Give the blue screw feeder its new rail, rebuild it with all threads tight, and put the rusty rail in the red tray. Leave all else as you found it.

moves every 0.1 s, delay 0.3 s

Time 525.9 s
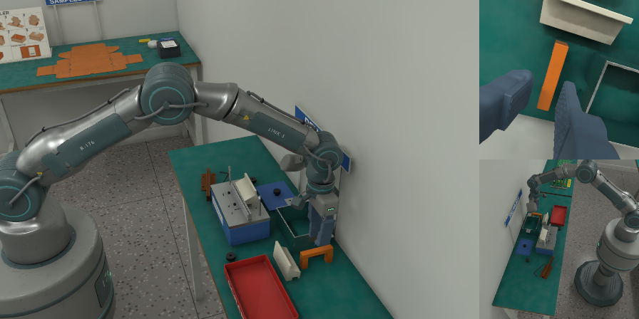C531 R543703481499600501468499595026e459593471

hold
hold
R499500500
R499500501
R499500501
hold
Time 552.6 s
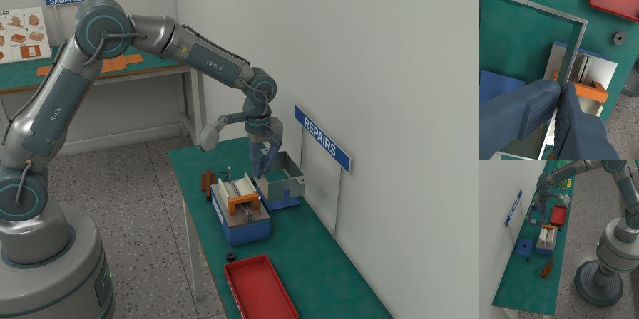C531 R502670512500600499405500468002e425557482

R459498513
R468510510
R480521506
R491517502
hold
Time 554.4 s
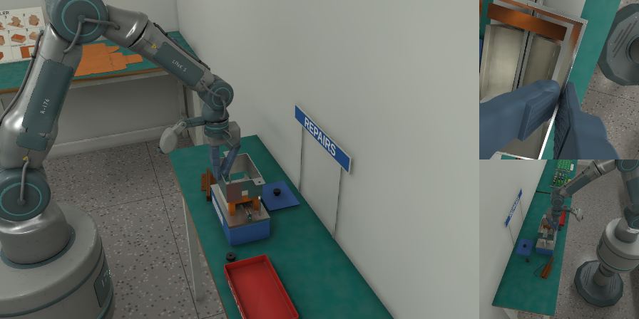C531 R479679521499600500405499467002e416553486

R499509499
hold
hold
hold
hold
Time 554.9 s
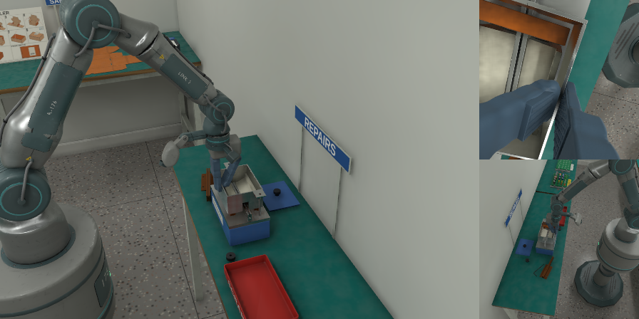C531 R479687521499600500405499467002e420556488

R499499499
hold
R499500499
R499502499
R499503499
R499502499
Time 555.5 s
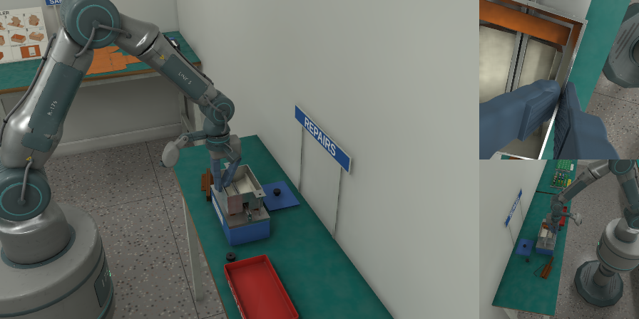C531 R479688521499600500405499467002e420556488

R499502499
R499502499
R500502499
R500502499
R499498499
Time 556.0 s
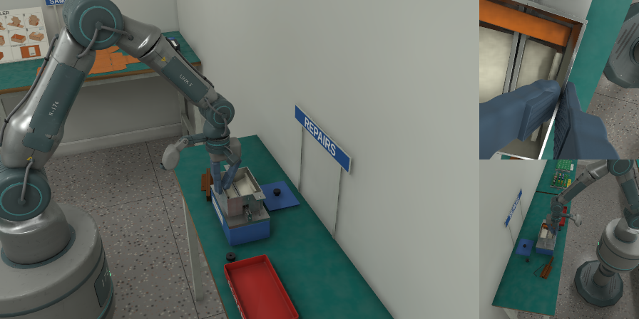C531 R479690521499600500405499467002e421557489

hold
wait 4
R499498499500500500510
R499499499500500500505
hold
hold
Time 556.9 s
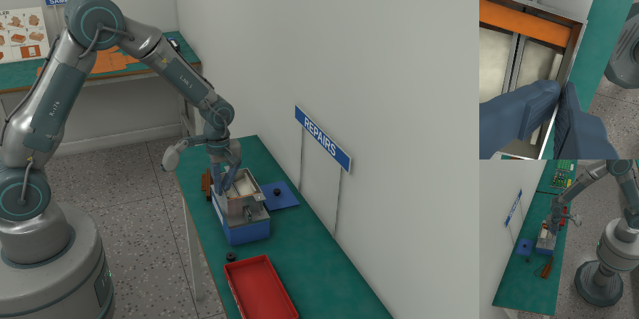C531 R479691521499600500405499467002e421557489

hold
hold
hold
hold
R499499499
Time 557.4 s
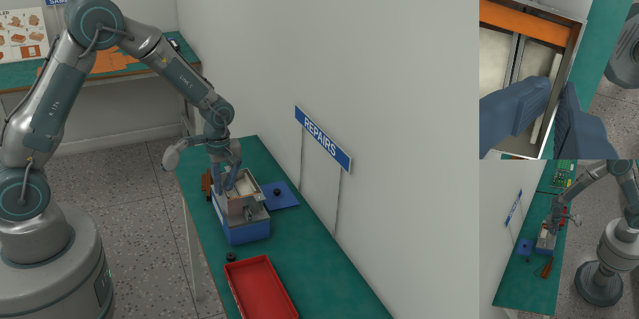C531 R479690521499600500405499467010e421557489

R498496498
R498487498
R498477497500500500503
R500468490
R502467479500500500511
R504483463
R505502451500501500507
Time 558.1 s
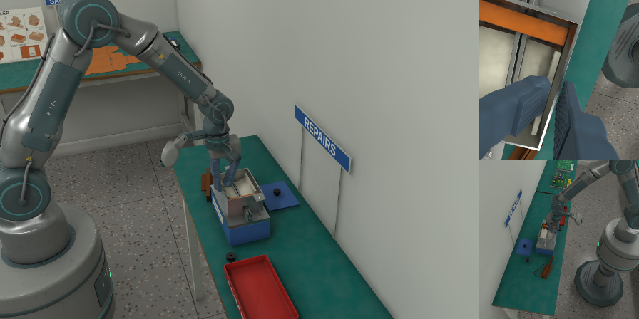C531 R478684520499600500405499467012e416553485

R506513446
R505517447500500499505
R504525453
R503534461
R502544474
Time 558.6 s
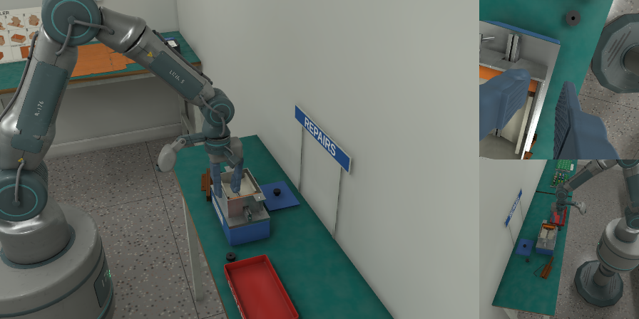C531 R481681497499600501405500468033e416551474

R501551487
R500552496
R499547499
R498528500
R498508500
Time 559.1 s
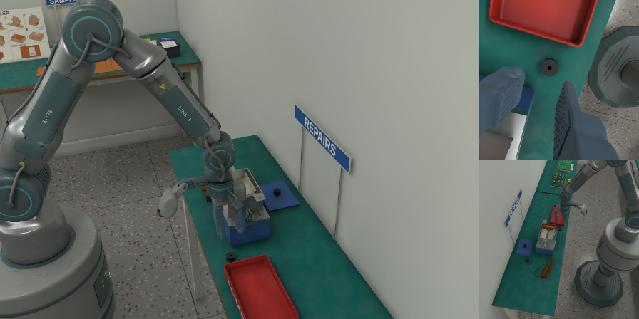C531 R483704482500600501405500468034e433561472

hold
hold
hold
hold
hold
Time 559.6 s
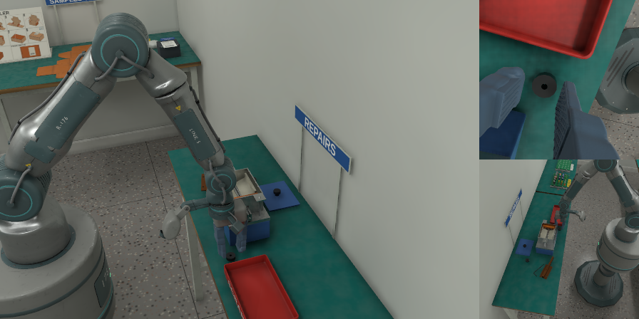C531 R483714482500600500405500468034e438565473

R499499500
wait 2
R499506501499501502500
R498512501498501504500
R499512500499500504500
R499509499
R499504499500500500500
hold
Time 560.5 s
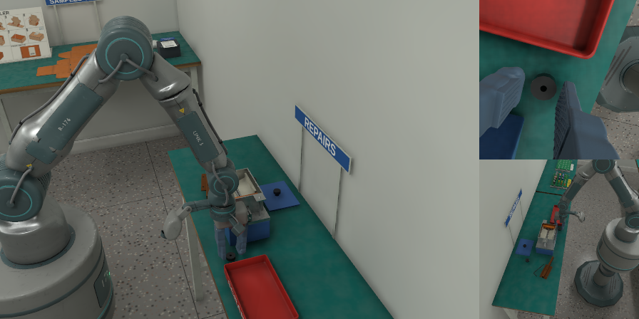C531 R482718483496600498405496469034e442569475

R499499500
R499499500
hold
R499500500
R499501500
R500502500
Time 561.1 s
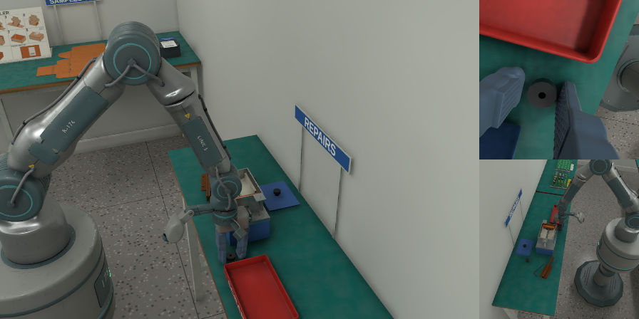C531 R482720482495600499405495468034e443570475

R500502500
R499502499
R499499500
hold
hold
hold
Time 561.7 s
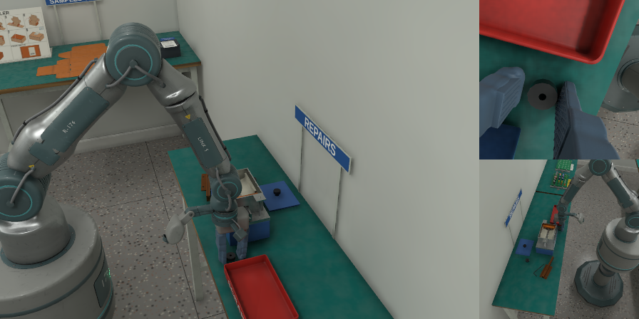C531 R482721483495600498405495468034e443571475

hold
hold
R500499500500500500495
R501499500500500500486
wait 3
R499499500500500500495
hold
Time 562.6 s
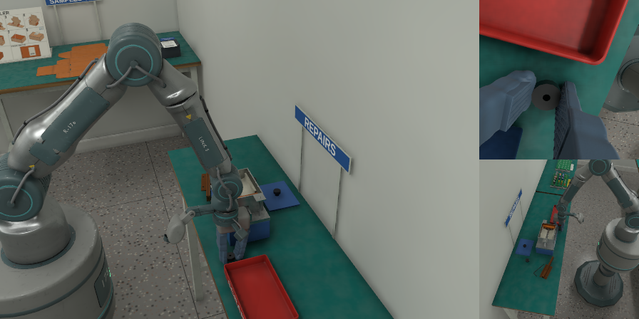C531 R483721483495600498405495468024e443571475

hold
R500479500
R500458500
R498446499
R499444500
R504444504
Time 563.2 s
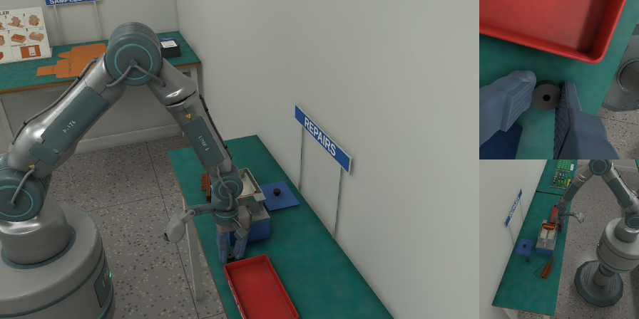C531 R483715483495600498405495468024e438565474

R508446510
R517454521
R525464531500500501500
R531476538
R533487540500500501500
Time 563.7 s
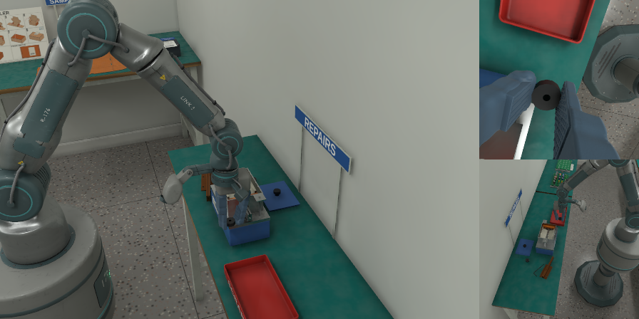C531 R485685486496600498405495469024e422554473

R528504534
R520518524
R509515512
R502505503
hold
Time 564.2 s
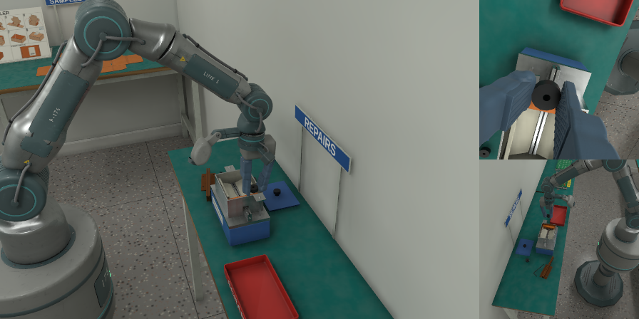C531 R502679504493600497405493469024e432562481

hold
hold
R500501500500500501500
R500502500
R500502499500500501500
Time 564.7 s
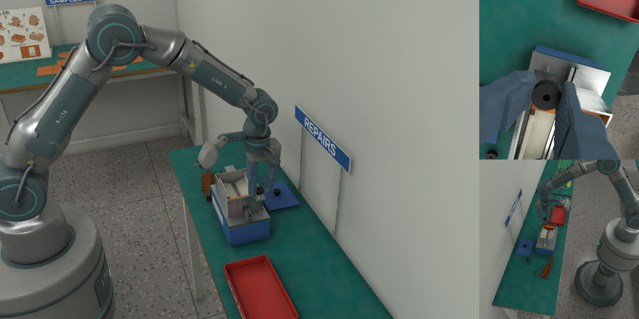C531 R503682506494600498405494469024e433563482

hold
R499500499
R499501500
R499502500
R499502499
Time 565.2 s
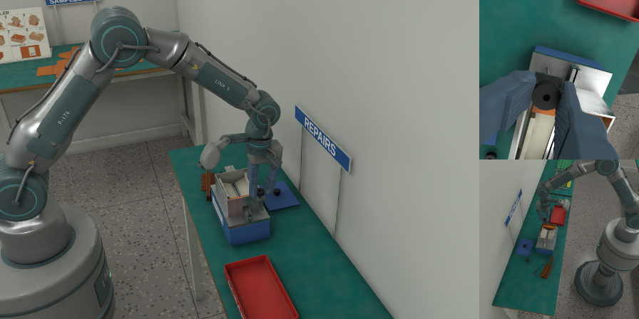C531 R503683506492600498405492469024e434564482

R499502499
R499499499
hold
hold
hold
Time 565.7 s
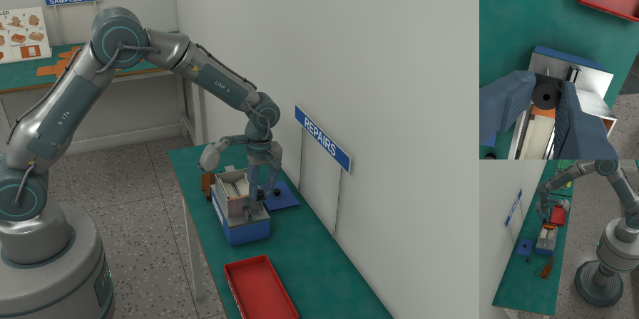C531 R503684506492600498405492469024e435565482

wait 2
R499499502500522500500
R500499505500545500500
R501499505500553500500
R502499505500553500500
R503499504500554499500
R504499504500554499500
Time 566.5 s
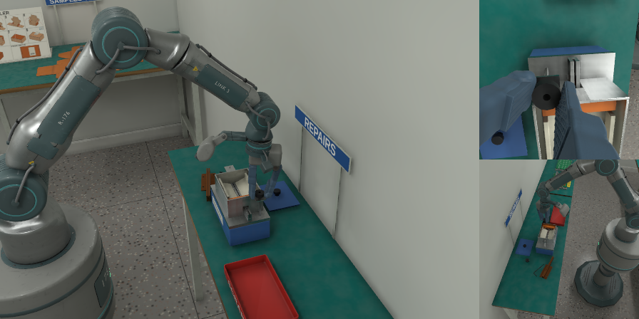C531 R504684508493600502405492531024e435565482

R504499503500553500500
R505499502500553500500
R505499500500554499500
R505499499500554499500
R505499498500553499500
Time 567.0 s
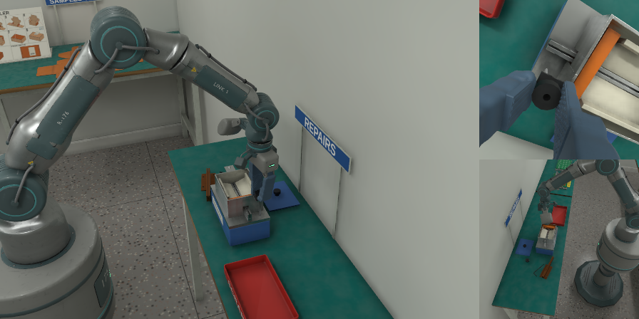C531 R506685510497600507467493594024e434564482

R504499497499553499500
R504499496499553499500
R503499495500553499500
R502499494500554499500
R501499494499554499500
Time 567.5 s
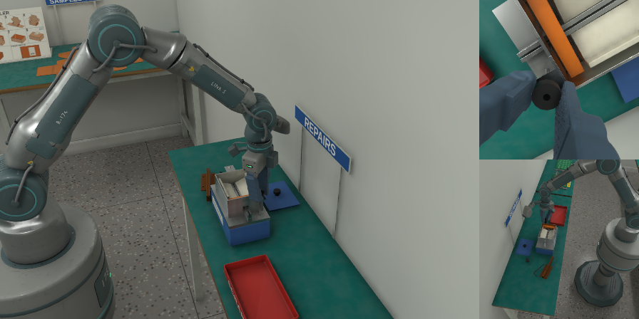C531 R509685509505600505563493577024e433563482

R500499494499553500500
R499499494500553500500
R497499494499554499500
R496499494499554499500
R495499495499554500500
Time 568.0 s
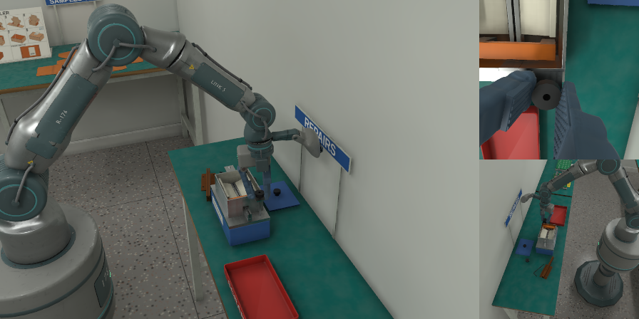C531 R510685506507600498597493477024e433563482

R495499496499550500500
R496499498499531500500
hold
hold
R499499500500500499500
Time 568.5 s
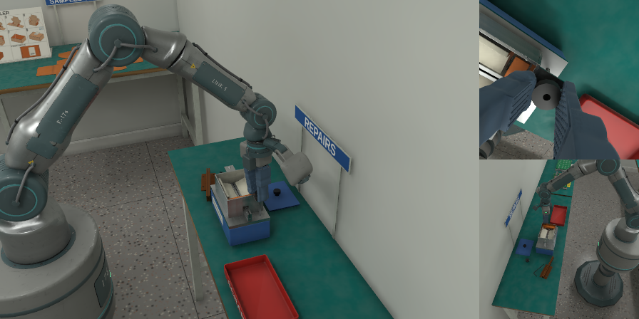C531 R508685504503600494553493415023e433563483

hold
hold
R501498499504501502510
R502498499507497504507
R504497500505477503500
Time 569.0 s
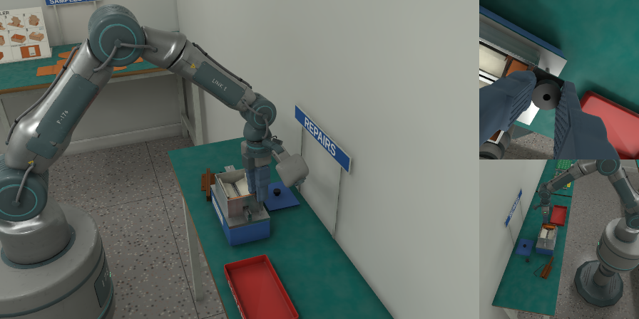C531 R508685504503600493552493415023e433563483

R505497502502456501500
R503499505500447500500
R502499506500445499500
R500499507501445500500
R499498506501445500500
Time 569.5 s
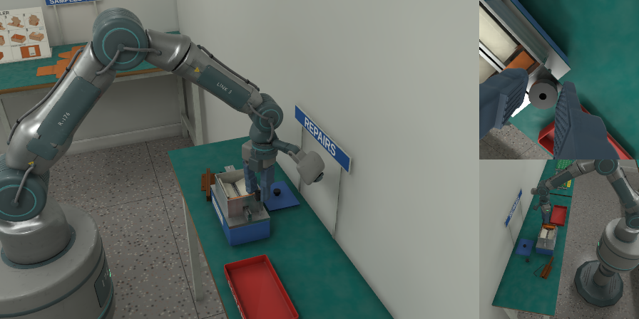C531 R510684505499600500589500454031e435565481

R498499506501445500500
R496498505501445500500
R495499505501445500500
R494499504501446500500
R493499503501446500500
